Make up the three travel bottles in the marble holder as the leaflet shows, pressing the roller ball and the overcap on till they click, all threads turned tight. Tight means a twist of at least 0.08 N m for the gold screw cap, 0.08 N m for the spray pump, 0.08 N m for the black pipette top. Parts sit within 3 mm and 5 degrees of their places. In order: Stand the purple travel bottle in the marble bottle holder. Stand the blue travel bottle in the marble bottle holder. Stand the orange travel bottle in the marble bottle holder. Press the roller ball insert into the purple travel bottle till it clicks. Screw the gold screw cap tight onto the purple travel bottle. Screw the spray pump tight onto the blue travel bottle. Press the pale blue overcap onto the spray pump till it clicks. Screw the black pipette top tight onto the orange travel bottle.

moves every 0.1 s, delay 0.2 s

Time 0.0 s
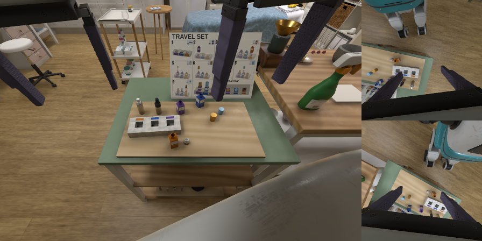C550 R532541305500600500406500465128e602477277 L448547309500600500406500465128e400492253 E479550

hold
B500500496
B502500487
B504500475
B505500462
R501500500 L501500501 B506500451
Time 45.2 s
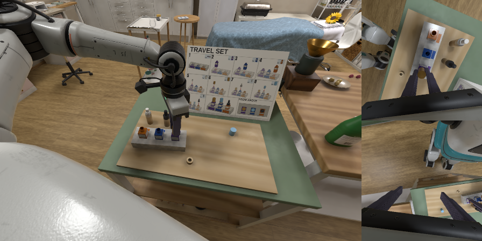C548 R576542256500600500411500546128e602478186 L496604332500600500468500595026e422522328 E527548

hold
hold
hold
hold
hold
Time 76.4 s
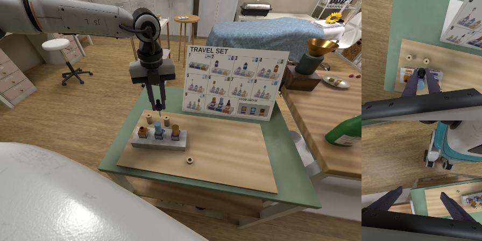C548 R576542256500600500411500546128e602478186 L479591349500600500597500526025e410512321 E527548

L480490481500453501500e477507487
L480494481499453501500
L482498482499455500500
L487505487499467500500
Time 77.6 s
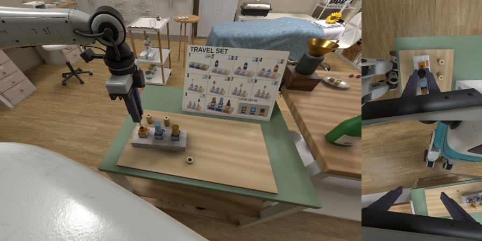C548 R576542256500600500411500546128e602478186 L464589335500600500506500600025e393518311 E527548

L500526500500496500500e499512503
L500520500500498499505e500510502
L500514500500499499500
L500509500500503500500
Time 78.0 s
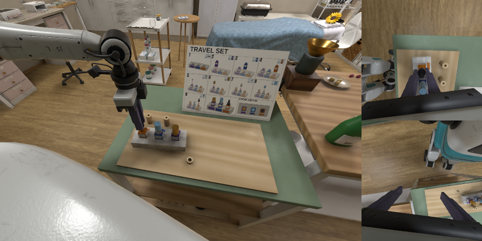C548 R576542256500600500411500546128e602478186 L464600335499600500500500600025e394521313 E527548

L500505500500524500500
L499502500500546500500
L499502500500557500500
L499502500500559500500e500501500
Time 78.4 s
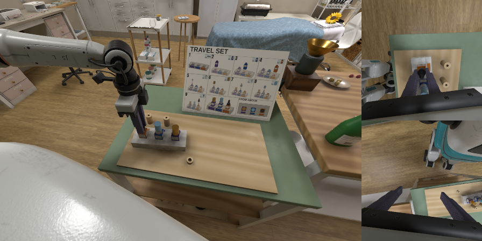C548 R576542256500600500411500546128e602478186 L464604335500600500514500599025e394523313 E527548

L499502500500559500500
L499502500500559500500
L499502500500559500500e499498499
L499502500500559500500
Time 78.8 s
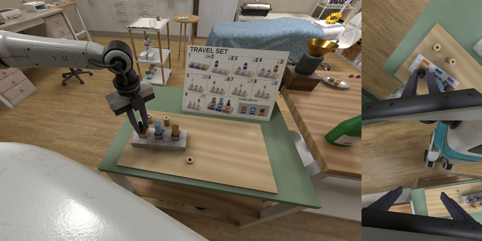C548 R576542256500600500411500546128e602478186 L464604335500600500584500554025e393524313 E527548

L499502500500559500500
L499502500500559500500
L499502501500559500500e500500500
L499502501500559500500
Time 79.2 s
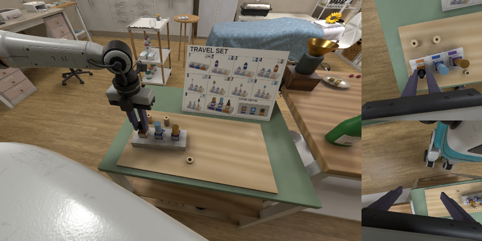C548 R576542256500600500411500546128e602478186 L464604335500600500595500469025e393524313 E527548

L500502501500558500500
L500502501500558500500
L500502501499559500500e500498500
L500502501500559500500
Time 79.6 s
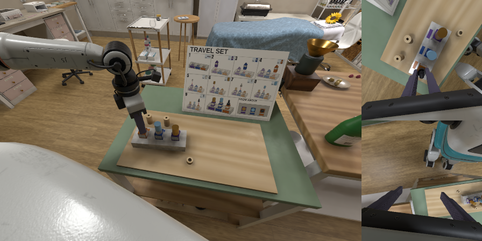C548 R576542256500600500411500546128e602478186 L464605335500600500537500407025e393525313 E527548

L500501500500559500500
L500501500500559500500
L500501500500559500500e502499501
L500501500500559500500
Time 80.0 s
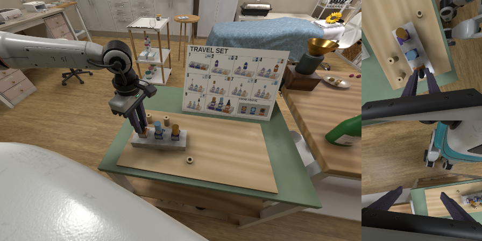C548 R576542256500600500411500546128e602478186 L464604335500600500452500412025e393524313 E527548

L500501500500558500500
L500501500500558501500
L500501500500558501500e503498502
L500501500500558500500
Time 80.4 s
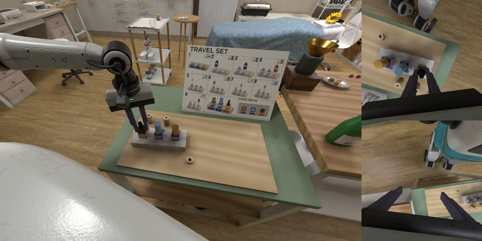C548 R576542256500600500411500546128e602478186 L464605335501600500402501482025e393525313 E527548

L500501500500558500500
L500501500500555501511
L500501500500538501500
hold
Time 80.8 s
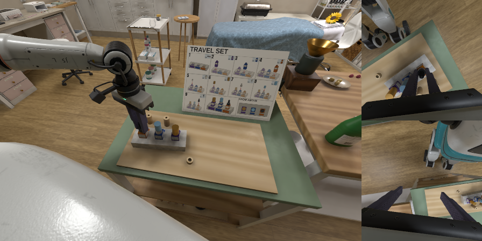C548 R576542256500600500411500546128e602478186 L464605335500600500423500564025e393525313 E527548

L499501500500482500500e499497499
L499501500500454500500
L500499500500443500500
L500499500500441500500e501498500
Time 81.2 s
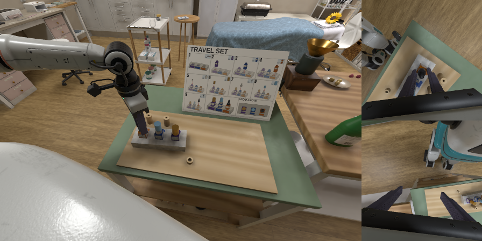C548 R576542256500600500411500546128e602478186 L464605335500600500439500579036e393525313 E527548

L500500500500441500500
L501500500500441500500
L500500500500440500500
L500500500500440500500e501497500
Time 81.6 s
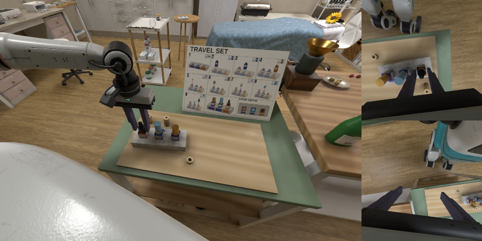C548 R576542256500600500411500546128e602478186 L464605335500600500400500504036e393525313 E527548

L500500500500441500500
L500500500500441500500
L500500500500441500500
L500500500500441500500e501497500
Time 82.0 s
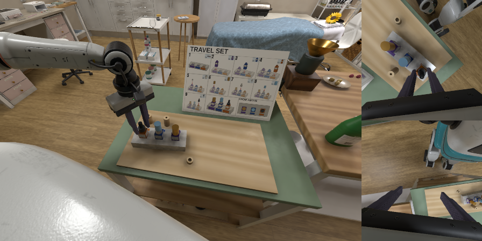C548 R576542256500600500411500546128e602478186 L464605335500600500435500424036e393524313 E527548

L500500500500440500500
L500500500500440500500
L499501500500441500500
L500500500500445500484e501498500
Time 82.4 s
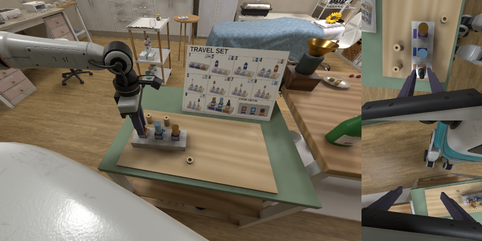C548 R576542256500600500411500546128e602478186 L464605335500600500519500402036e393524313 E527548

L500500500500462500500
L500500500500481501500
L500500500500493501500
hold
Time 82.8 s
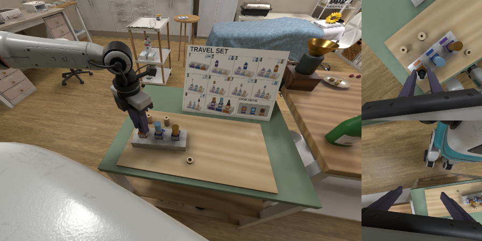C548 R576542256500600500411500546128e602478186 L464605335500600500582499442025e393524313 E527548

hold
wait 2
L500500500500525500500
L500500500500550500500
L499500499500558500500e499500499
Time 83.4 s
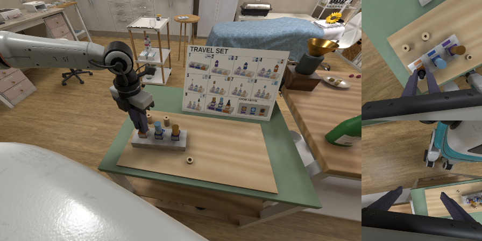C548 R576542256500600500411500546128e602478186 L464605335500600500585500447025e394524313 E527548

L499500499500559500500
L499500500500559500500
L500500500499559500500e501501501
L500500500499559500500
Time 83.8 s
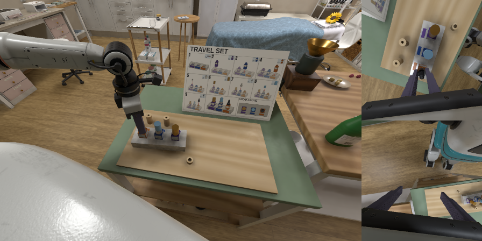C548 R576542256500600500411500546128e602478186 L464605335500600501520500402025e393524313 E527548

L500500500500560500500e500499500
L499500499500560500500
L499500499500559501500
L499500500500559501500e501500501
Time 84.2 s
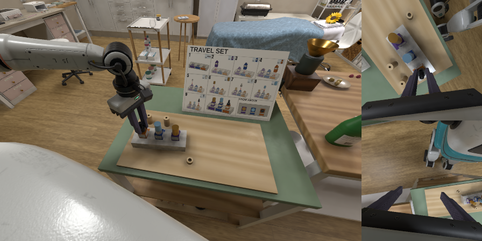C548 R576542256500600500411500546128e602478186 L464605335500600500436500423025e393525313 E527548

L500500500500559500500
L500500500500559500500e501497500
L500500500500560500500
L500500500500560501500
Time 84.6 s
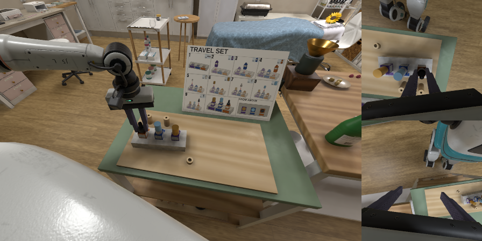C548 R576542256500600500411500546128e602478186 L464605335500600500400500502025e393525313 E527548

L499500500500556501511
L499500500500538500500
hold
L500500500500483500500
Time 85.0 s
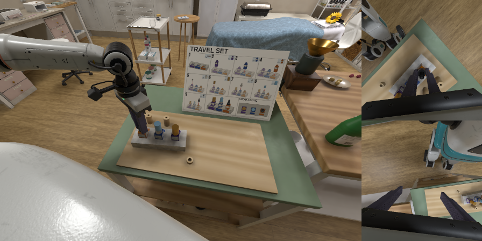C548 R576542256500600500411500546128e602478186 L464605335500600500438500578025e393525313 E527548

L500500500500457501500e501496501
L500500500500445501500
L500500500500443500500
L500500500500443500500e500499500
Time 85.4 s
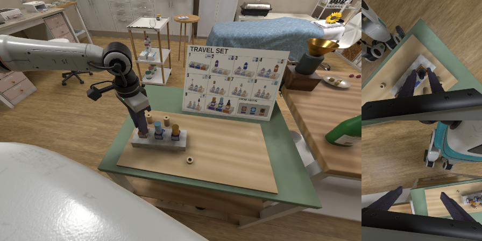C548 R576542256500600500411500546128e602478186 L464605335500600500425500566036e393525313 E527548

L500500500500443500500
L500500500500443500500
L500500500500443500500e500498500
L500500500500443500500
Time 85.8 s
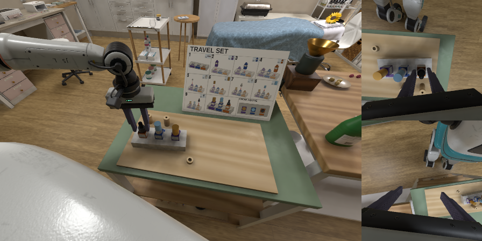C548 R576542256500600500411500546128e602478186 L464605335500600500401500486036e393525313 E527548

L501500500500443500500
L500500500500443500500e498500499
L500500500500443500500
L500500500500443500500
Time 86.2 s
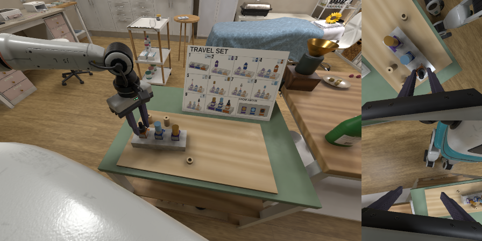C548 R576542256500600500411500546128e602478186 L464605335499600500456499410036e393525313 E527548

L500500500501443500500e499498499
L500500500501443500500
L500500500500443500500
L500500500500443500500e500498500
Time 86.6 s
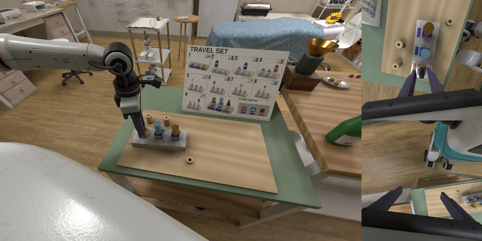C548 R576542256500600500411500546128e602478186 L464605335500600500529500404036e393525313 E527548

L500500500500446500484
L500500500500463500500
hold
L500500500500517500500
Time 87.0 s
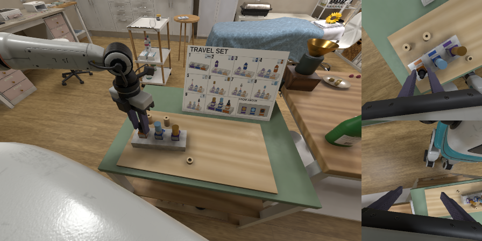C548 R576542256500600500411500546128e602478186 L464606335500600500591500458036e393524313 E527548

L500500500500544500500
L500500500500555500500e501497500
L500500500500557500500
L500500500500557500500
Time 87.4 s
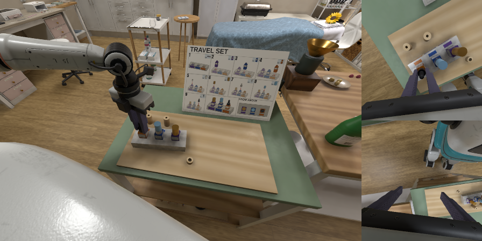C548 R576542256500600500411500546128e602478186 L464606335500600500582500443025e393525313 E527548

L500500500500557500500
L500500500500557500500
L500500499499557500500e500498500
L500500499499557500500
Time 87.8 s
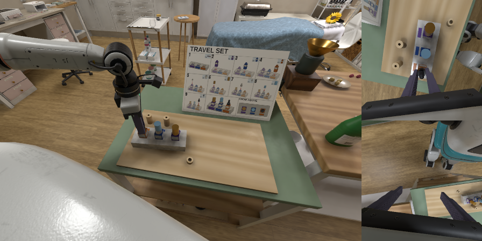C548 R576542256500600500411500546128e602478186 L464605335500600500510500400025e393525313 E527548

L500500500500557500500
L500500499500557500500
L500500499499557500500e500498500
L500500499499557500500
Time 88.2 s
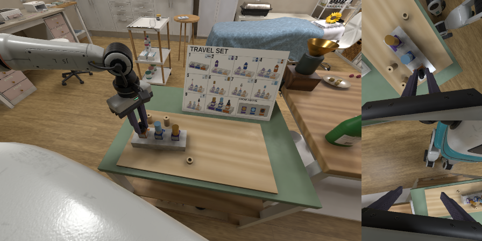C548 R576542256500600500411500546128e602478186 L464606335500600500431500428025e393525313 E527548

L500500500500557501500
L499500500500557501500
L499500500500557500500e501499500
L499500500500557500500
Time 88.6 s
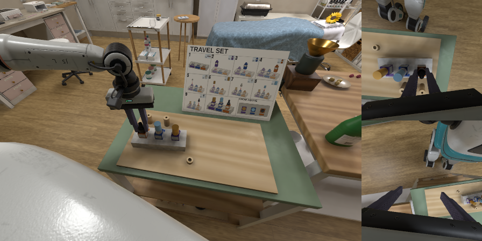C548 R576542256500600500411500546128e602478186 L464606335500600500400500505025e393525313 E527548

L499500500500554501500
L499500500500538501500
L500500500500520500500
hold
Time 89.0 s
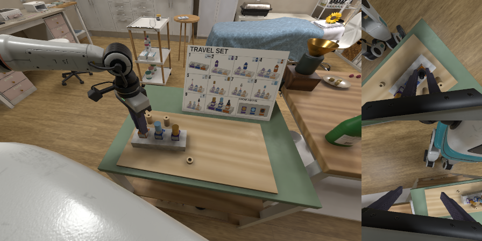C548 R576542256500600500411500546128e602478186 L464606335500600500437500578026e393525313 E527548

hold
L500500500500501500500
hold
hold
L500500500500500500515
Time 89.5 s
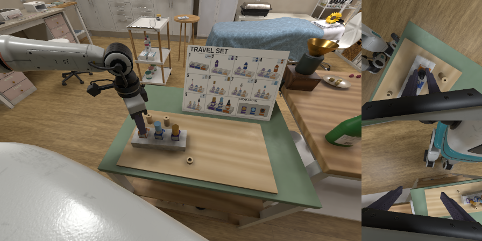C548 R576542256500600500411500546128e602478186 L464606335500600500452500588025e393526313 E527548

hold
hold
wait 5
L500489500
L500476499
